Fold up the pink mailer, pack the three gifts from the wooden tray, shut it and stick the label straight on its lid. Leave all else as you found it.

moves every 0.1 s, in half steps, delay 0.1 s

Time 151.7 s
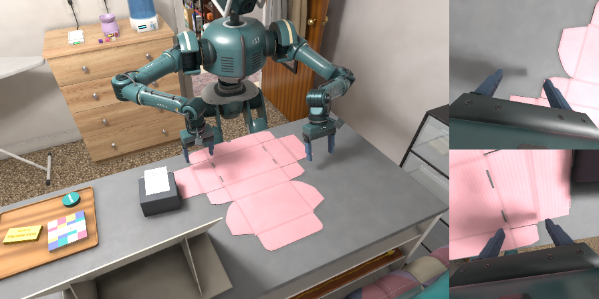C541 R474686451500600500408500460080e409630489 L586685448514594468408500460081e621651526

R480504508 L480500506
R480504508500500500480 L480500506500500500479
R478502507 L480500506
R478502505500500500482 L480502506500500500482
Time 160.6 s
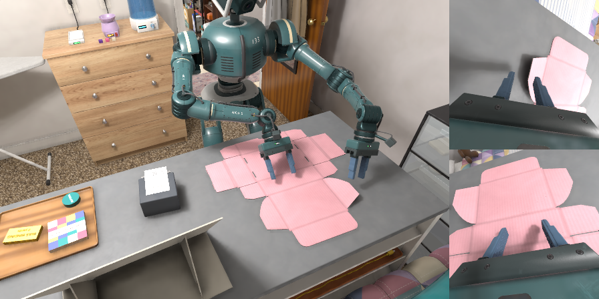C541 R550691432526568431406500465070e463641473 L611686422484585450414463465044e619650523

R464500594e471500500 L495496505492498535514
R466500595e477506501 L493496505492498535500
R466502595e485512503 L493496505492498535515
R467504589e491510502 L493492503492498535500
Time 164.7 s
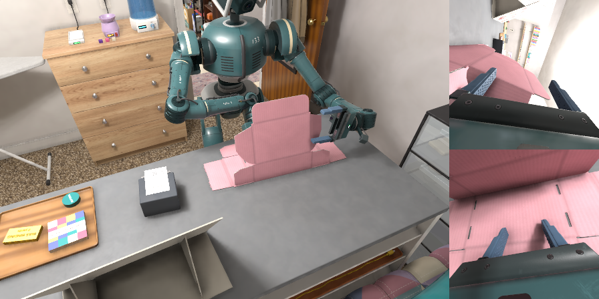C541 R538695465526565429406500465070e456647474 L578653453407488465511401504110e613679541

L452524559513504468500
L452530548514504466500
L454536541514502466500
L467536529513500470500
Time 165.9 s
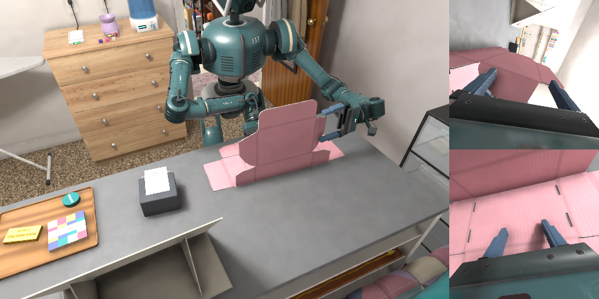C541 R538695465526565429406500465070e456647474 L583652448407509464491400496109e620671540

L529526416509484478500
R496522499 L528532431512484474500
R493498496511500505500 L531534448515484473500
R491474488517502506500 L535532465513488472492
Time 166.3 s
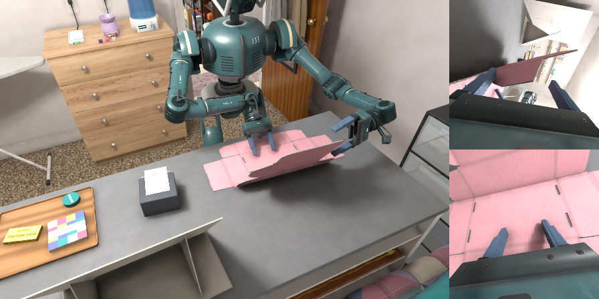C541 R538695465526566430406500465070e456647474 L589658433414526457477404488110e617661528

R495472478525502508500 L546516498504502472500
R497488477532500512503 L557502529496518474486
R498502475536500514500e495474495 L563500545491526475500
R498504475536500512500 L559502546491528475491
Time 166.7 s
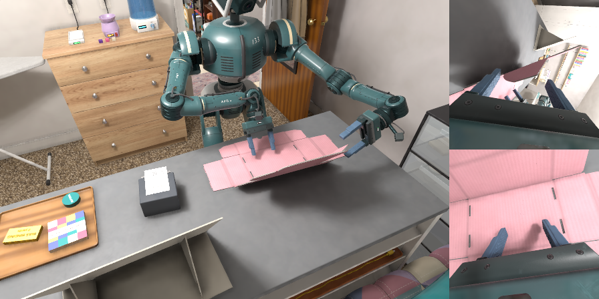C541 R536692461520581444406500466073e453643473 L599660434418543461458410488093e619653525

R499504477536500512500 L546504550493528476500
R497504477536500512500 L531506552493530476490
R499504477536500512500 L514514557491530477500
R497504477536500514503 L498516561491528477490e529514535
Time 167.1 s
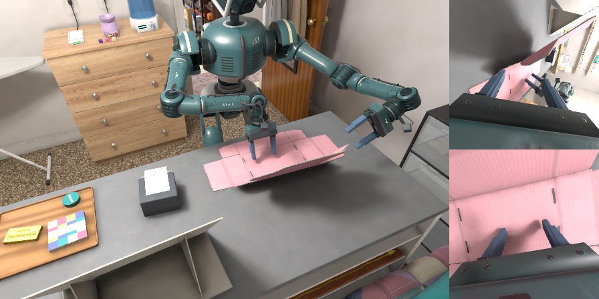C541 R536692456512594467406500466073e454639472 L608661445421555475442419504075e622647526

R497502477534500514500 L483522566493528476500e530522546
R499504479534500512500 L470524569493530478490e528524549
R498512481529500509500 L463528570493530478500e524526549
R499524487521500507500 L465526570491528477490e520526546
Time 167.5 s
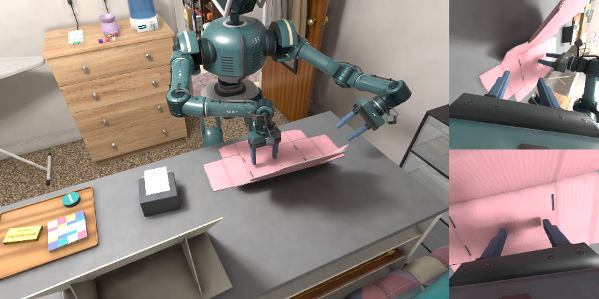C541 R536693451503600492406500466076e460638472 L604666459427567487432430522056e628651535

R499540494511500505500 L465526570491528477500e519520543
R498548498 L465524570493530478490
R498538498 L464524568493530478500
L465528564493528478491
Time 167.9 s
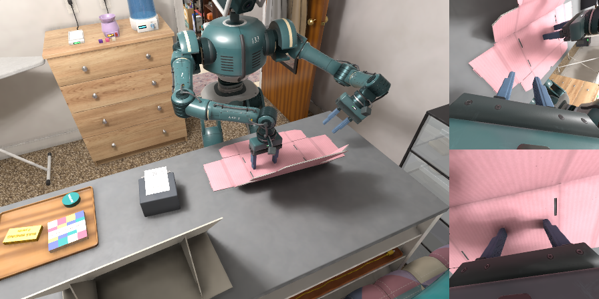C541 R536697450501600499406500466076e464640473 L596671474438579496427445542037e633655544

R498540500 L466530560493528478500
L464528557493528478492
L459526552493528478500
L456524547493530478494
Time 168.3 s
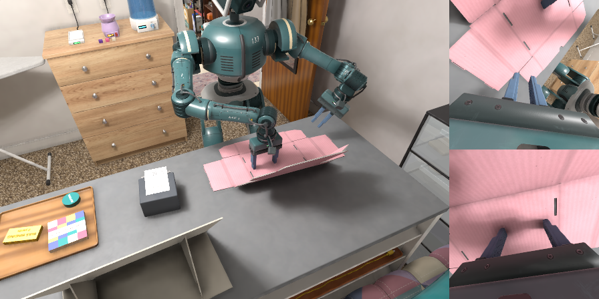C541 R536697450501600499406500466076e464641473 L588677487453588502429461559021e635657552

L452526540493530478500e505490497
L447526533493528478496e501486486
L442524530493528478500
L437522523493528478497e481500459
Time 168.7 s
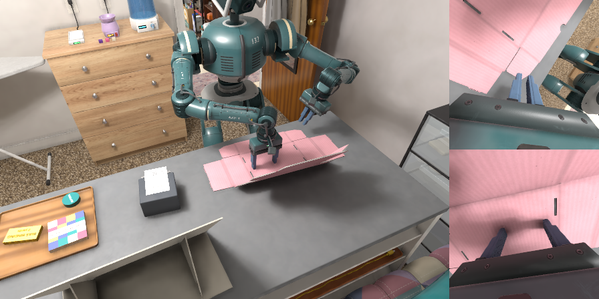C541 R536697450501600499406500466076e464641473 L577682496470595505438477575011e636656551

L436524520493528478500e479488448
L436524518493528478500e477480441
L434524518493528478500e468484435
L437526516492528480494e460484433
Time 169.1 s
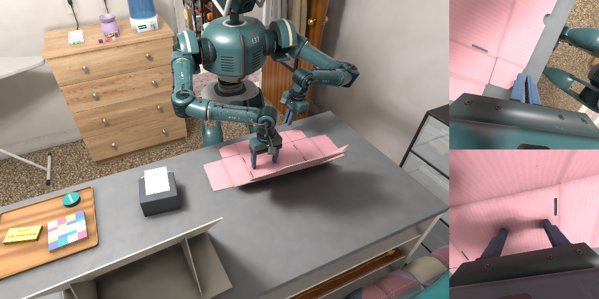C541 R536697450501600499406500466076e464641473 L563687501488599503452491587006e631654541

L448540513494524482500e461498448
L463552508497516487500e466516468
L481550504499508494500
L496538499
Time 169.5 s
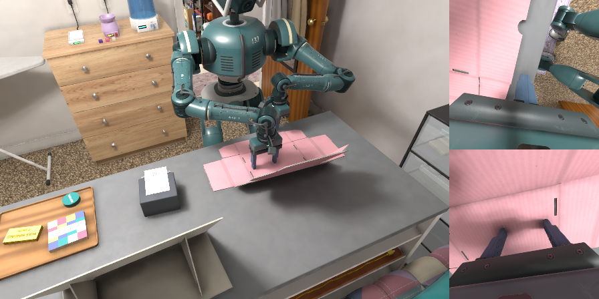C541 R536697450501600499406500466076e464641473 L553695504500600500465500594000e623654530

L501522496
hold
hold
R498538498 L503506486500502500500
R498536498 L505504479500506500500
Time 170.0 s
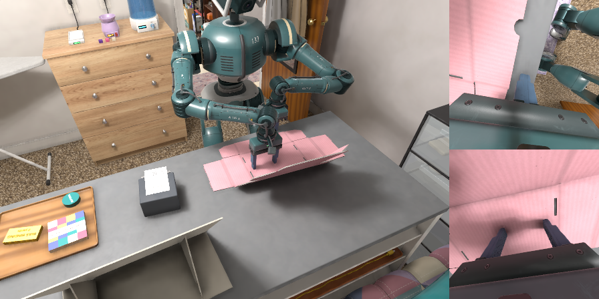C541 R536697450501600499406500466076e464641473 L553698505500600500466500594000e622656530

L506504473
L508504475
L506502483
hold
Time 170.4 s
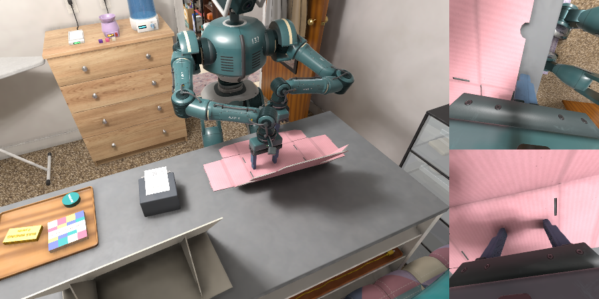C541 R536697450501600499406500466076e464641473 L554698501500600500469500595000e622655529

L501496494
L501486494
L502476490
L503470486e505470489
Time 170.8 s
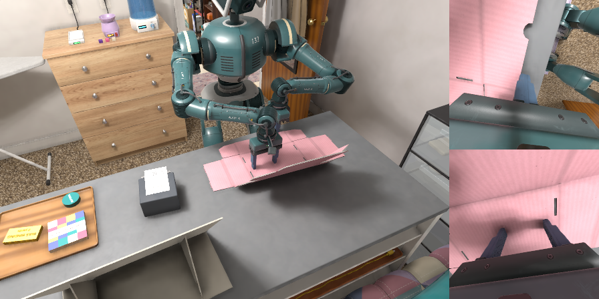C541 R536697450501600499406500466076e464641473 L554696501500600500469500595000e622654529

L505464479e506454485
L509458471e505456487
L510460465
L512466464
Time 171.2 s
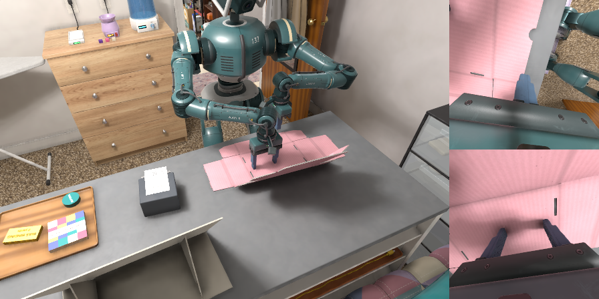C541 R536697450501600499406500466076e464641473 L555689497500600500468500595000e623647526

L514476458
L515486452
L516498446
L519506445
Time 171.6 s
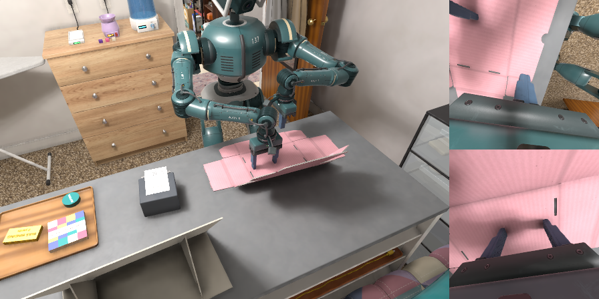C541 R536697450501600499406500466076e464641473 L557683489500600500469500595000e622643524

L519512445
R498536500 L516518446
L515526452
L512526464
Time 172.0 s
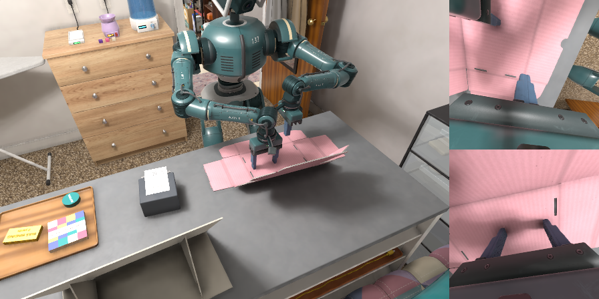C541 R536697450501600499406500466076e464641473 L561684479500600500469500595000e620643523

L501506496503488507500
L489482528508474512500
L486478544509466516500
L487488546509466516500
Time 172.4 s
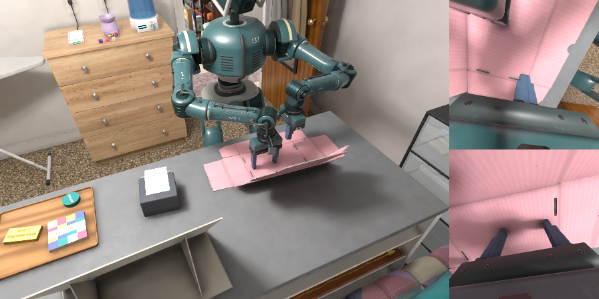C541 R536697450501600499406500466076e464641473 L561685478496600502460497592000e621644523

L484502550509466516500
L484510550509466514500
L485518546511466515500
L487520538509470514500
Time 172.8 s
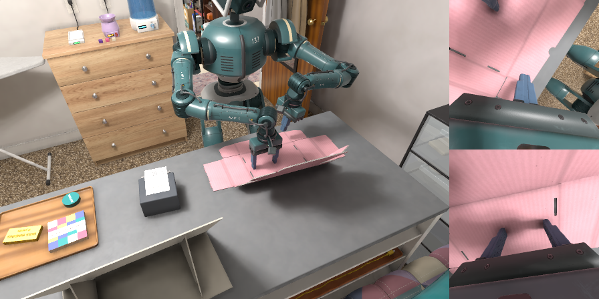C541 R536697450501600499406500466076e464641473 L558684489484599504440486579000e626648530

L493514523506482510500
L499506506503492505500e508500510
hold
hold
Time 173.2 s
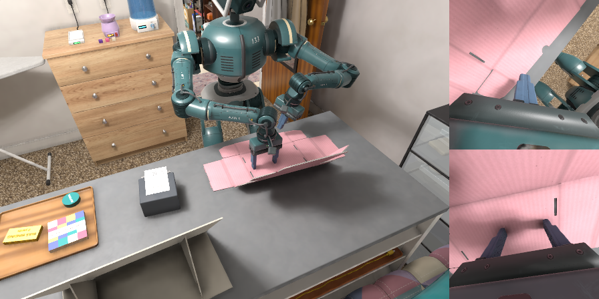C541 R536697450501600499406500466076e464641473 L556686495476597505430479568000e628650534

hold
hold
L501504494
hold
L503504495
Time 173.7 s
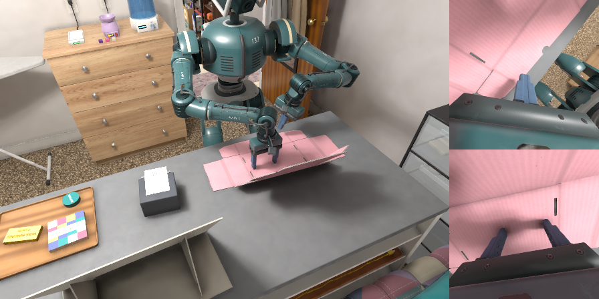C541 R536697450501600499406500466076e464641473 L556687494476597505430479568000e629650534

L503504497
hold
hold
L499506506497514493500
L496508516492530488500
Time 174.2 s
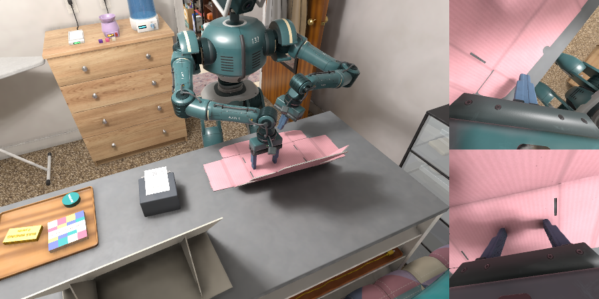C541 R536697450501600499406500466076e464641473 L556687494476597505430479568000e629650534

L493510521491536484500
L494510519493534484500
L494510519493534484500
L496510519493534486500
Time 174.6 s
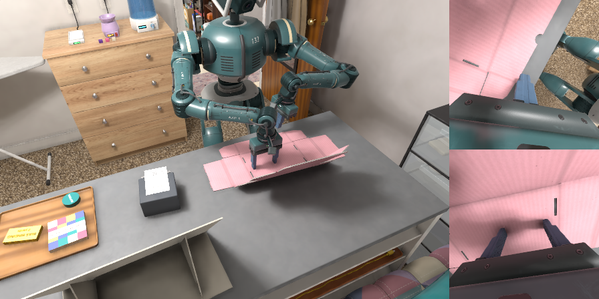C541 R536697450501600499406500466076e464641473 L555689499489599504448491585000e626650531

L494512517493534486500
L497518514495528487500
L497532505496518491500
L500544500
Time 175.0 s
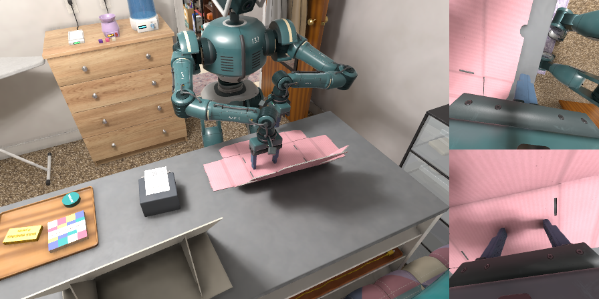C541 R536697450501600499406500466076e464641473 L553691503500600500467500595000e624649528

L504540493500502500500
L505528487
L506514481
L507508477
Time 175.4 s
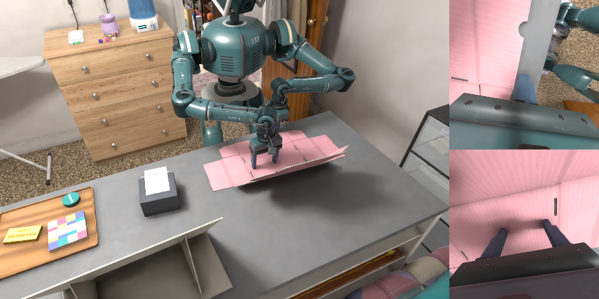C541 R536697450501600499406500466076e464641473 L554698502500600500469500595000e623652529

hold
hold
hold
L504506484
L504506481
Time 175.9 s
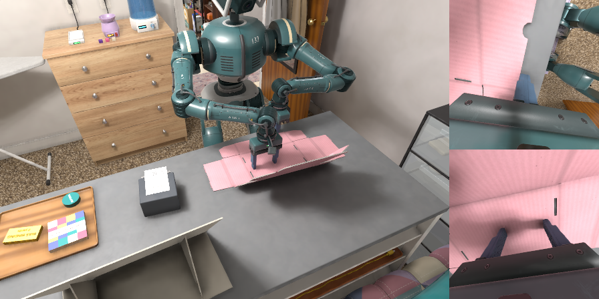C541 R536697450501600499406500466076e464641473 L554698501500600500470500595000e623652529

hold
L504504482
L506498481
L506488481
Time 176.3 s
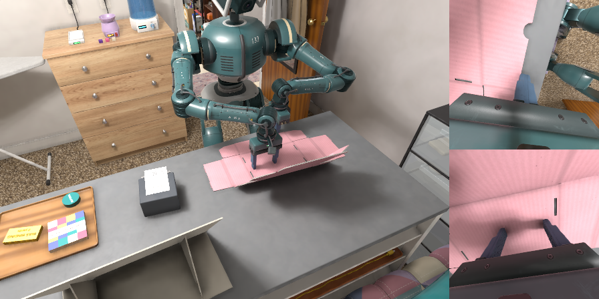C541 R536697450501600499406500466076e464641473 L554698500500600501470499595000e623652529

L504476481
L503468478
L504462472
L506458466
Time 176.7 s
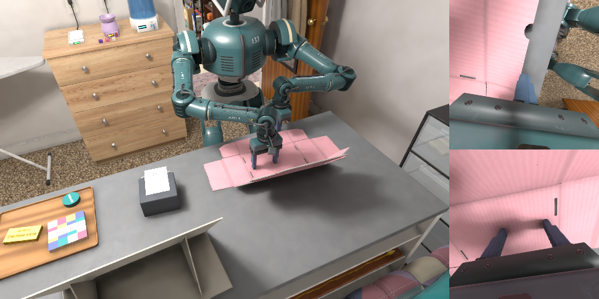C541 R536697450501600499406500466076e464641473 L555694499500600502470499595000e623650528

L507456459
L511460451
L513474445
L516486440
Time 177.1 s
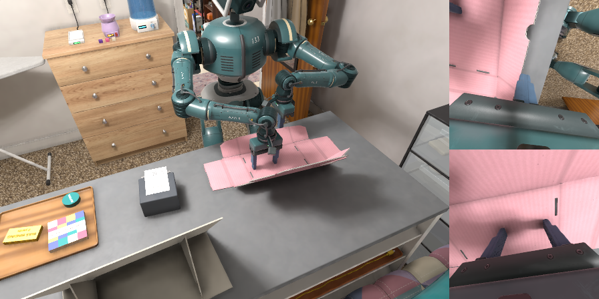C541 R536697450501600499406500467076e464641473 L557685494501600502470498595000e623645525

L517502434e494486490
L518516432
L518522439
L517522444
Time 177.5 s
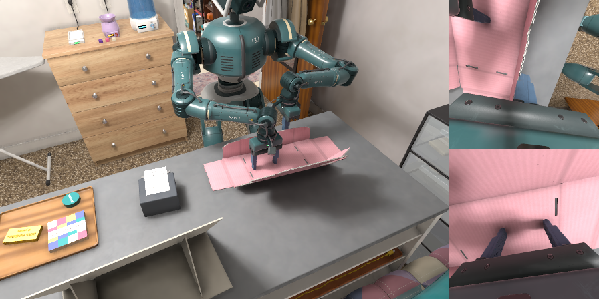C541 R536697450501600499406500467076e464641473 L560683483500600501470499595000e621642523

L516528450
L513530462500498500500
L503510495503486505500
L494488527508474512500
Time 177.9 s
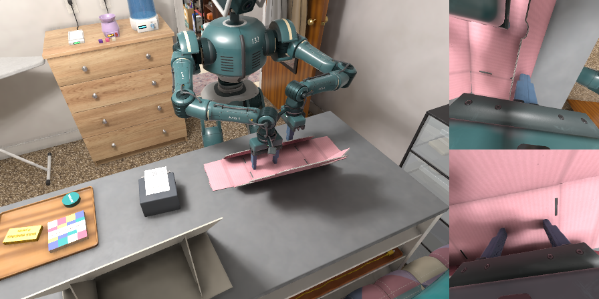C541 R536697450501600499406500467076e464641473 L563687474500600500469500595000e619644522

L488482544509466516500
L487488546509464514500
L484500550509464514500
L484508550509466516500
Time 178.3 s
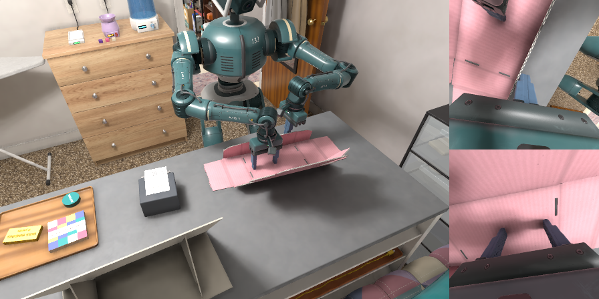C541 R536697450501600499406500467076e464641473 L560684482490599504450492586000e623645526

L485516548509466516500
L487520540509468514500
L492514525506480510500
hold
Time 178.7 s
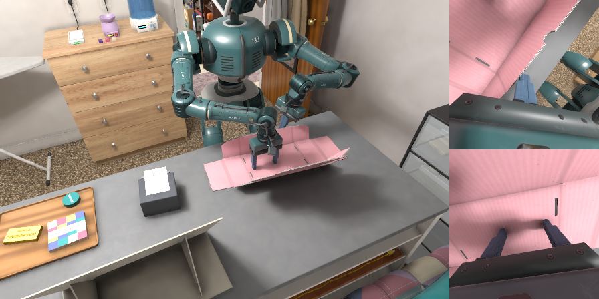C541 R536697450501600499406500467076e464641473 L557686492478597505432481571000e628650533

hold
L501502496502500500500
L507504497502498502500
L542512504505488507500
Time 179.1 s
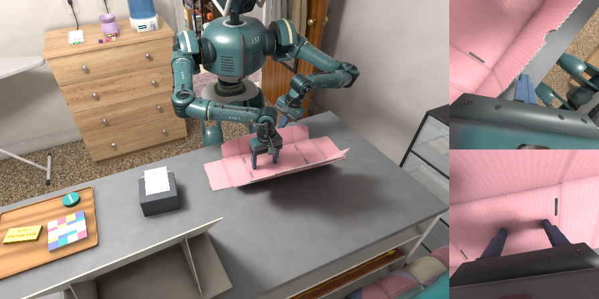C541 R536697450501600499406500466076e464641473 L557687493476597505430479569000e628650534

L582518511508476512500
L602522513509470514500
L607526506511468515500
L580514481511466515500e526484555
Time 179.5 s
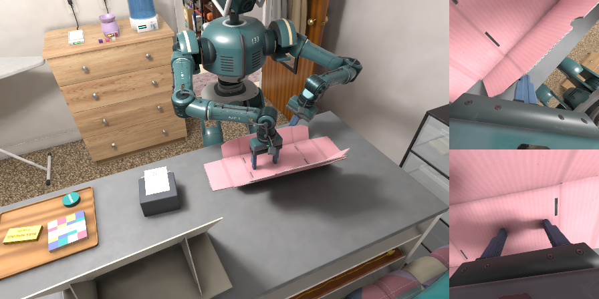C541 R536697450501600498406500467076e464641473 L569688496467594505424471558000e636650548

L550498454511466513500
L514484438511466513500
L494478435511464515500
L479478442509464516500
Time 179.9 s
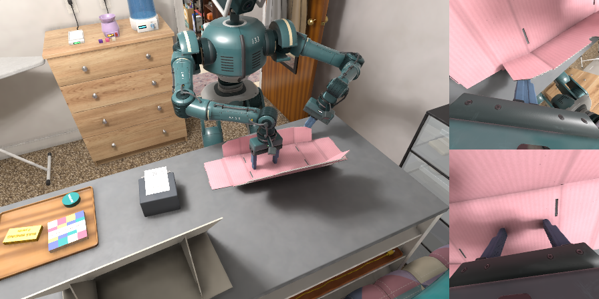C541 R536697450501600499406500467076e464641473 L580687489457590502416459536000e639648553

L467482449509464516500
L456488459509464516500
L451494470509464516500
L451502483509466516500
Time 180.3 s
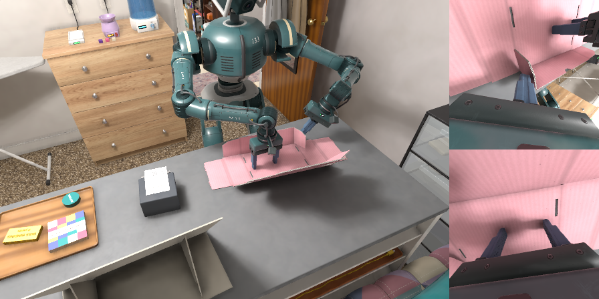C541 R536697450501600499406500467076e464641473 L574683479447584495416447510000e636650548

L459506491509466516500
L495504497507466516500
L538502505507470514500
L568504518506480510500
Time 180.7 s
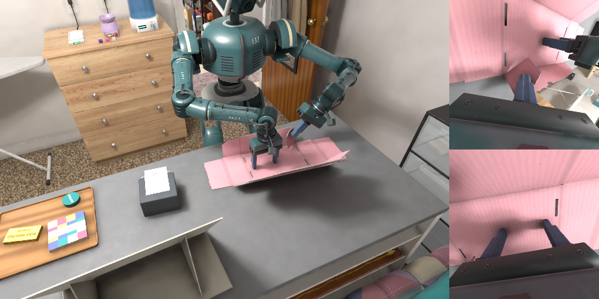C541 R536697450501600499406500467076e464641473 L567683477440578485423438486000e636652550

L574510525
L578508499500496500500
L579504461500492500500
L574502427500482500500e494496474
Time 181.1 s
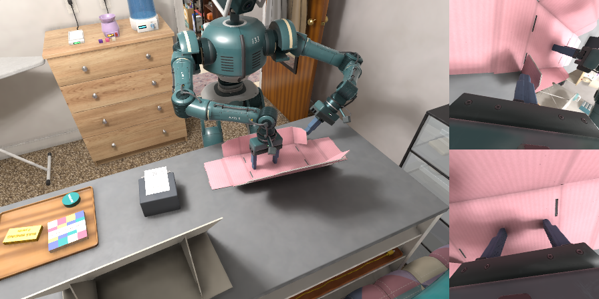C541 R536697450501600499406500467076e464641473 L582684480438576481427435478000e641650561

L568506409502472500500e489498460
L561512403500468498500
L557518402500468498500
L550530401500468498500
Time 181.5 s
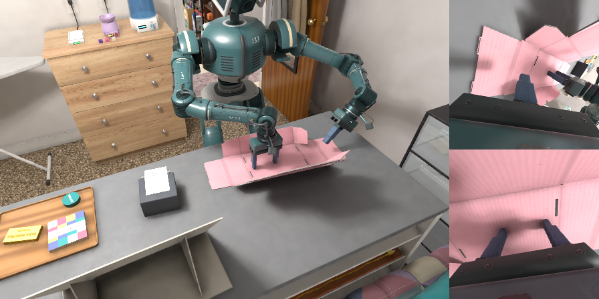C541 R536697450501600499406500467076e464641473 L597684464442576471432435465000e639650553

L537540402500470500500
L510542410500476500500
L486530427500482498500
L464510461498494498500
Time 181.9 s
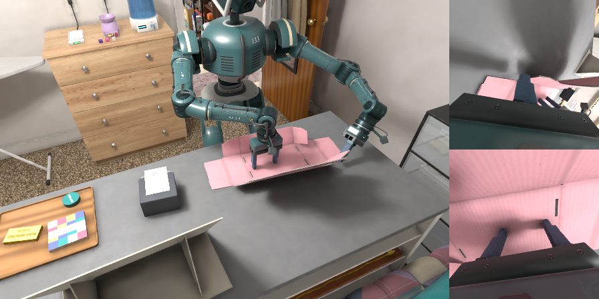C541 R536697450501600499406500467076e464641473 L604691444449576460441435452000e632653541

L453490497498508498500
L455476527500522500500
L444468536502534502500e507486504
L443470534502538500500
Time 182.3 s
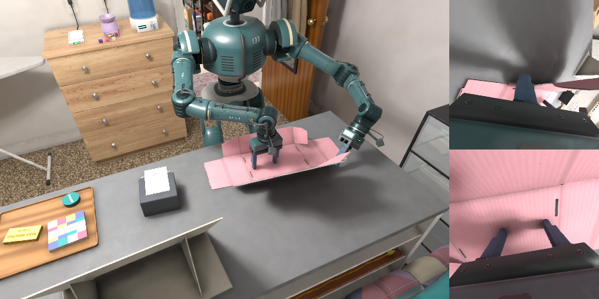C541 R536697450501600499406500467076e464641473 L598689443448576461439435455000e630653539

L446474529500538500500
L441480515500536502500
L438486500502532502500
L438496486502520500500
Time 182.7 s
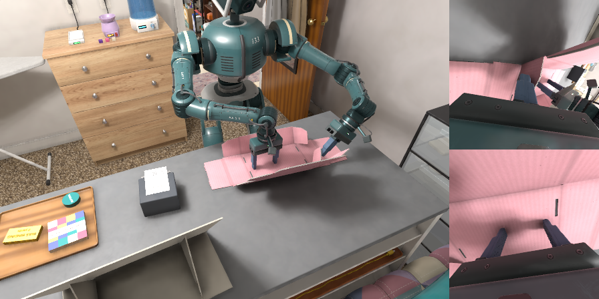C541 R536697450501600499406500467076e464641473 L586683449440576476429435472000e629651535

L447506480
L495506495500498500500
L548502513500492500500
L578508516500486498500
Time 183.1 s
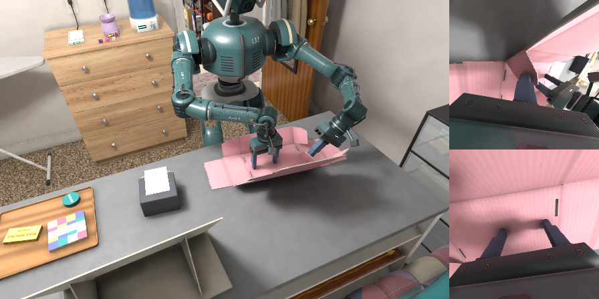C541 R536697450501600499406500467076e464641473 L576682447438576482427435478000e625651530

L577518512503484497500
L564520523505496489500
L554516541507510479500e523482526
L548514548510514474500e522474521
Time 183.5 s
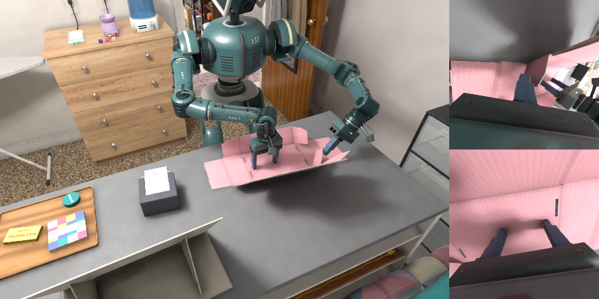C541 R536697450501600499406500467076e464641473 L592684452443579478426439472000e631651538

L547516548511510470500
L545516543512506468500
L544516541512502468500
L546516541512500466500
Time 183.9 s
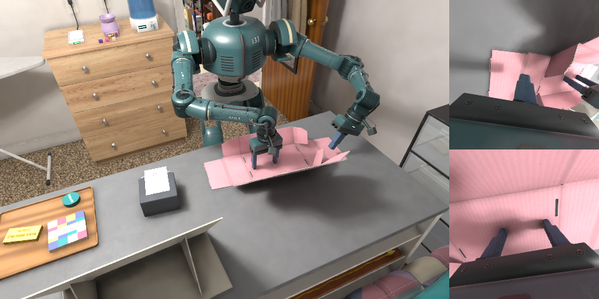C541 R536697450501600499406500467076e464641473 L601687462460591488413458474000e635646543

L546518541510500465500
L544518541510500465500
L542518538512500468500
L536528533510500474500
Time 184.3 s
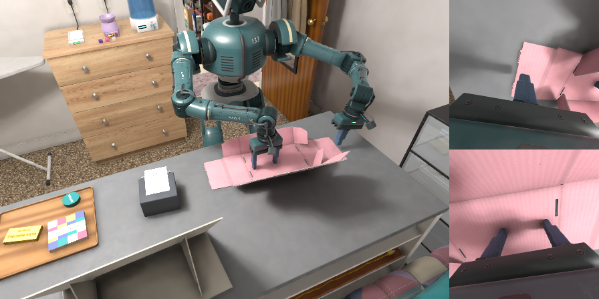C541 R536697450501600499406500467076e464641473 L611690472484598494406483472000e638643547

L529540525507500479500
L518544512505502487500
L507538504
L500522498
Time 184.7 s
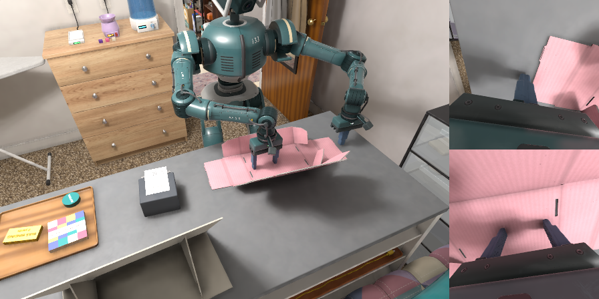C541 R536697450501600499406500467076e464641473 L617697478499600500404499471000e639644550

hold
hold
L493512486502502502500
L487508475502504502500
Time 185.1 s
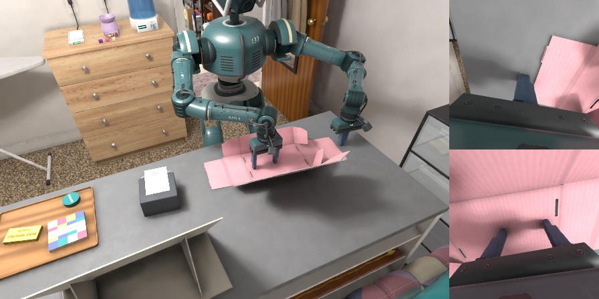C541 R536697450501600499406500467076e464641473 L617698478500600500404500472000e639644549

L480506471500504502500
L480506479
L486504489
hold
